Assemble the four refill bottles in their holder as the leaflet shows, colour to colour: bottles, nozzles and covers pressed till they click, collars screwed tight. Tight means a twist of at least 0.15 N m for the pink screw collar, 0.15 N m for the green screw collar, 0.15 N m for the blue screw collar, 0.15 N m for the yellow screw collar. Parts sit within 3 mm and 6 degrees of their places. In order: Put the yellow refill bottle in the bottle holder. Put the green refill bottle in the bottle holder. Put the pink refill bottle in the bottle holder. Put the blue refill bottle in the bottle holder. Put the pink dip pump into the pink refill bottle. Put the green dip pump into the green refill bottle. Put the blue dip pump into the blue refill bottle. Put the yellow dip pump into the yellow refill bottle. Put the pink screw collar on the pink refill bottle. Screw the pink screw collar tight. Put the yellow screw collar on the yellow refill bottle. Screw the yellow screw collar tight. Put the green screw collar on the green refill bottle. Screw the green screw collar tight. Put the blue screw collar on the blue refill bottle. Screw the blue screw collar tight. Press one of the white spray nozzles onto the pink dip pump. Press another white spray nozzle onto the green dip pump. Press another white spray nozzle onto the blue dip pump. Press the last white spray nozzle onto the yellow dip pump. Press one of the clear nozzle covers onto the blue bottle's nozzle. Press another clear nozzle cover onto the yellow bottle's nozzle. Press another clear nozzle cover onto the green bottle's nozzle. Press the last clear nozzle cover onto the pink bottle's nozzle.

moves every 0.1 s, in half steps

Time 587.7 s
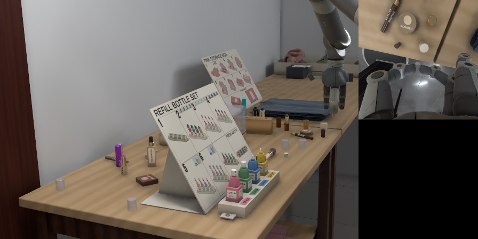C513 R643615732500600501529499596007t500483658i530605673m500512660r470606672e605485663

hold
hold
R492486494500508500500
R479472484500516500500
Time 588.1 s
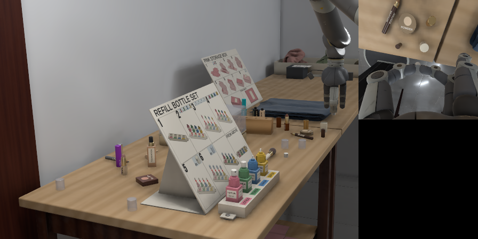C513 R642613731500600501533499594007t500483658i530605673m500512660r470606672e604485662

R452466464500524500500
R431468448500530500500
R421474438500530500500e462498404
R420480434499526498500e464504403
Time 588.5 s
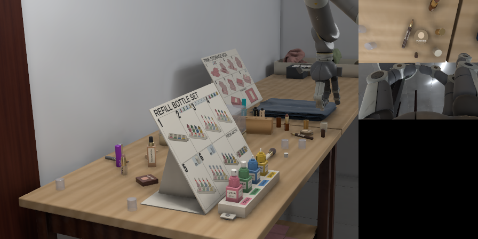C513 R627606719501600502553498585007t500483658i530605672m500512660r470606672e598482644

R420484434497524500500e469506403
R420486431498524501500
R423488429498524501500
R425490427498524501500
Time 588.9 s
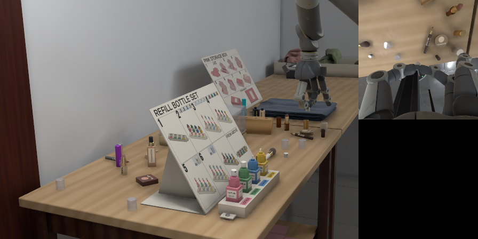C513 R609603704501600501568499573007t500483658i530605673m500512660r470606672e593484622

R426492426500524500500
R429492424499524498500
R431492422497522500500e499526408
R431494422498522501500
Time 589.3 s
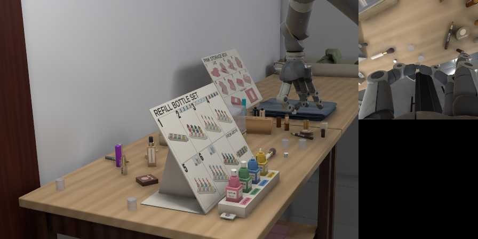C513 R593601686502600501580498560007t500483658i530605672m500512660r470606672e592489599

R432496421498522501500
R435496419498522501500
R438496416498522501500
R440496415498522501500
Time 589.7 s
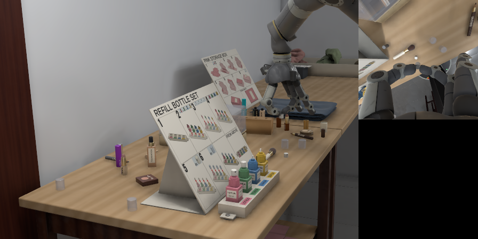C513 R579600668501600501589498545007t500483658i530605673m500512660r470606672e596495579

R443498412498522501500
R445498411498522501500e529540425
R446498410498522501500
R448500408498522501500
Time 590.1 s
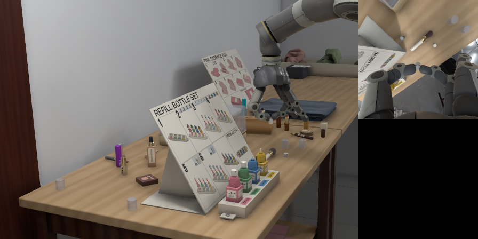C513 R566600647501600501596499528007t500483658i530605672m500512660r470606672e603504561

R450500409497522500500
R455500408499524498500
R458502405500524500500
R459502404498524501500
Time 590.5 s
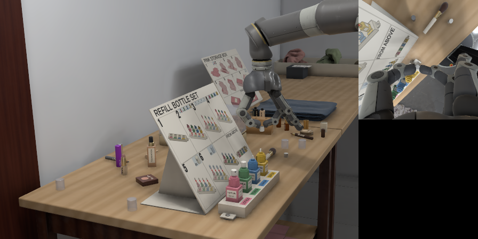C513 R557600629502600501599498512007t500483658i530605673m500512660r470606672e611513548

R462502404498524501500
R464504403498524501500
R467506400498524501500e535548464
R471508402497524500500
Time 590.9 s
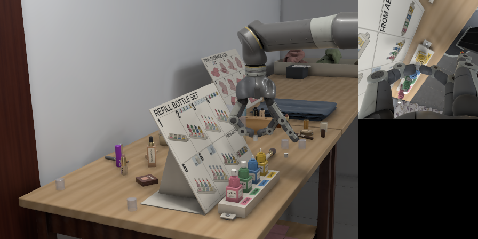C513 R549601604501600501600499490007t500483658i530605672m500512660r470606672e620523539

R475510409497526500500
R479510421498526501500
R485512445498522501500
R492512468498518501500
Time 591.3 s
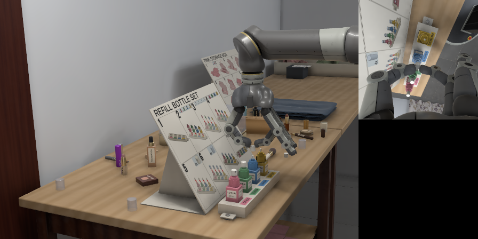C513 R544603589501600500596499472007t500483658i530605673m500512660r470606672e626531534

R495508488
R500502497
R501500502499500498500
hold
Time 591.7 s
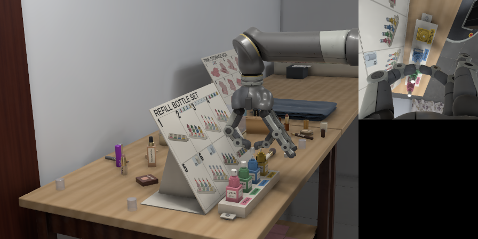C513 R544604588502600500595498469007t500483658i530605673m500512660r470606672e626533534

hold
R503502500
R503504500
R501506502
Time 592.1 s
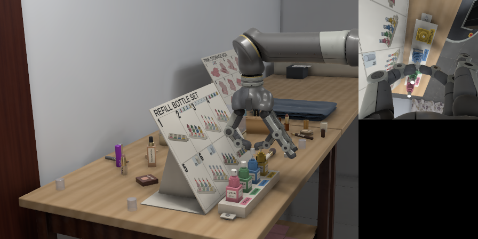C513 R544605588502600500595498469007t500483658i530605672m500512660r470606672e626533534

R500508500
R500508500
R500506500
R501504502
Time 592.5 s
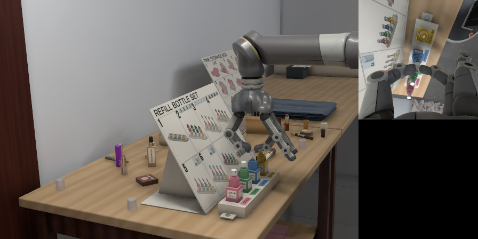C513 R544606588502600500595498469007t500483658i530605673m500512660r470606672e626534533

R501504502
hold
hold
R500502500t500508496m500489495
R500504500t500509495m500488493
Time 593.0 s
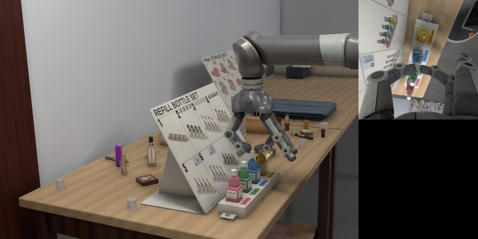C513 R544606588502600500595498469007t500483658i530605673m500512660r470606672e626535533

R500506500m500487493
R500508500
R500508500
R500510500
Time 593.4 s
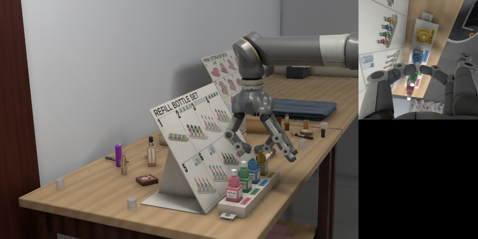C513 R544607588501600500595498469007t500483658i530605673m500513660r470606672e626535533

hold
hold
hold
R500508500t500514492i500505497m500480488r500503498
R500510500t500519488m500472481
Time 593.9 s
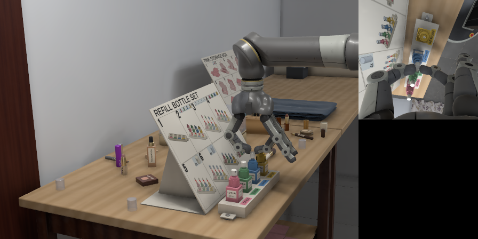C513 R544607588501600500595499469007t500483658i530605672m500513660r470606671e626535533

R500514500t500520487i500504498m500471480
R500518500500500500500r500501499
R500522500
R500524500i500497501m500471480
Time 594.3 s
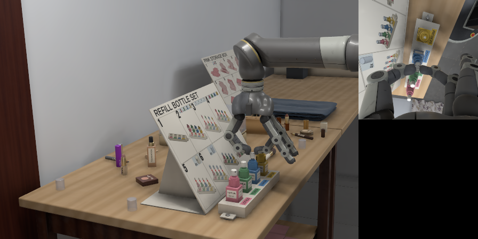C513 R544608588501600500595499469007t500483658i530608670m500513659r470605672e626536533

R502528499i500496503
R502532499i500494503
hold
Rt500520488i500502499r500504497
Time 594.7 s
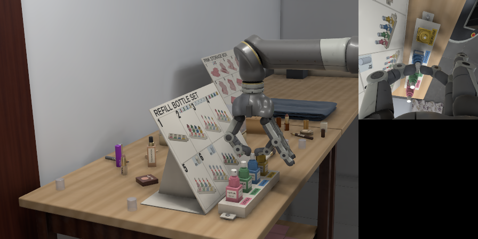C513 R544609588500600500595500469007t500483657i530598676m500513658r470604673e626537533

hold
hold
R500514500t500510495i500501499m500483492r500503498
R500504500t500500501i500494503m500499500r500502499
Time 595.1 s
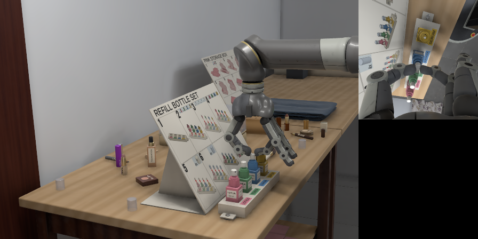C513 R544609588501600500595499469007t500483657i530602674m500513659r470601674e626537533

R500504500t500498500i500495503m500501500r500502499
R500504500t500497500m500503500
Rt500495500m500504500
Rt500494500i500509495m500506500r500506496
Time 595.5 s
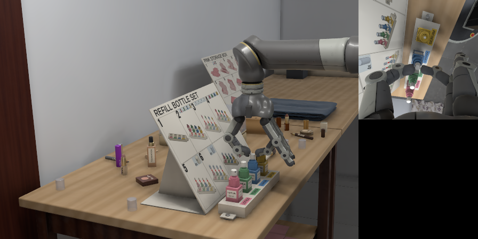C513 R544609588501600500595499469013t500479657i530599676m500516659r470604673e626537533

Rt500496500i500512493m500505500r500513491
Ri500517488m500504501r500510493
R501490502500496500500i500511492r500514489
R501468502500488500500t500500501i500513490r500510492
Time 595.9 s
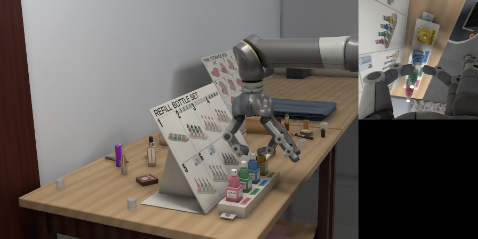C513 R545607588501600500596499472021t500477657i530614666m500521660r470617664e626536533

R502446506500472500500i500511491r500509492
R507432515500450500500r500505495
R513432525500434500500e511412520
R518442534500426500500i500502498r500505496e512414524
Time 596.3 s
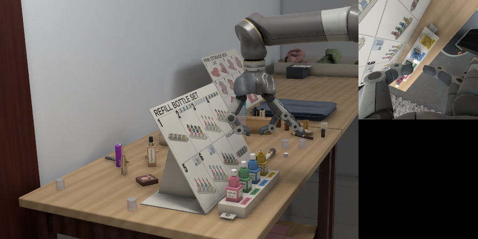C513 R547593592501600500599499513021t500477658i530624658m500521660r470619662e627519536

R521454537500426500500r500505496
R520464540500428500500
R522470542502428499500r500503497
R524474545503428500500
